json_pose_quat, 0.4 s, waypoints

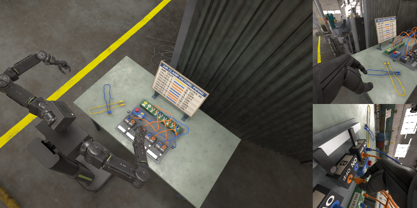R 457 -269 92, 68 -16 -71, 20 98 -3, 2, tips 12 30 104, 13 50 105, 6 38 53, -8 36 47, -18 35 43. L 374 419 316, -15 -55 -82, -97 26 0, 14, tips 12 -20 104, 13 -58 105, 5 -36 62, -8 -34 55, -18 -33 50. Base. Camera 52 -545 1652, 38 19 -90, 63 -77 10
{"right": {"position": [0.457, -0.269, 0.092], "rotation": [0.375, 0.086, 0.922, -0.052], "gripper": 0.002, "thumb": [0.012, 0.030, 0.104], "index": [0.013, 0.050, 0.105], "middle": [0.006, 0.038, 0.053], "ring": [-0.008, 0.036, 0.047], "little": [-0.018, 0.035, 0.043]}, "left": {"position": [0.374, 0.419, 0.316], "rotation": [0.237, 0.580, -0.757, 0.184], "gripper": 0.014, "thumb": [0.012, -0.020, 0.104], "index": [0.013, -0.058, 0.105], "middle": [0.005, -0.036, 0.062], "ring": [-0.008, -0.034, 0.055], "little": [-0.018, -0.033, 0.050]}, "base": [0.000, 0.000, 0.000]}

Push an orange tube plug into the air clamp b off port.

{"right": {"position": [0.466, -0.269, 0.092], "rotation": [0.389, 0.086, 0.916, -0.052], "gripper": 0.000, "thumb": [0.016, 0.057, 0.092], "index": [0.018, 0.024, 0.092], "ring": [-0.008, 0.035, 0.048]}}
